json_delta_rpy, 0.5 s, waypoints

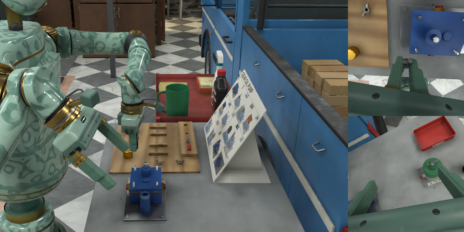R 352 -431 345, 68 -2 -73, -15 -98 -11, 110. L 357 47 130, 1 1 -100, -17 -99 -1, 13. Base. Camera 438 -1152 763, 3 91 -40, 100 -3 1

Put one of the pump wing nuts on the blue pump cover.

{"right": {"position": {"x": -0.3, "y": 0.2, "z": -0.2}}, "left": {"position": {"x": 2.0, "y": -24.0, "z": -29.1}, "rotation": {"roll": -1.0, "pitch": -0.2, "yaw": 54.6}, "grip": 0.00}, "base": {"forward": 0.0, "left": -0.3, "turn_left": 0.0}}
